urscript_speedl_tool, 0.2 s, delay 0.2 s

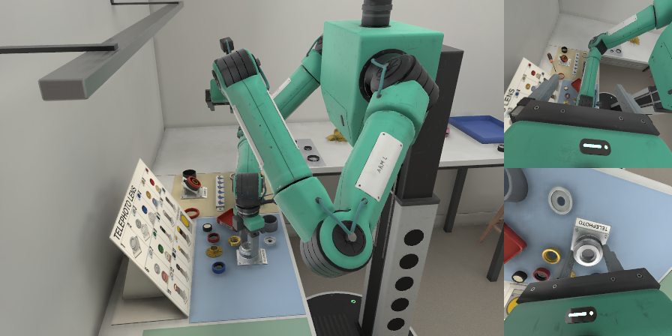R -18 731 946, 0 100 -1, 48 -1 -88, 56. L -40 283 922, -3 57 82, 100 -1 5, 110. Base. Camera 776, -1 44 90, 100 1 0

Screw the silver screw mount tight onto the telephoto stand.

speedl(in_tool([-0.001, 0.002, 0.019, 0.00, 0.00, 0.00]), a=5) # right
rq_move(151) # right
speedl(in_tool([0.000, 0.000, 0.000, 0.00, 0.00, 0.00]), a=5) # left
rq_move(0) # left
set_base([0.000, 0.000, 0.00])
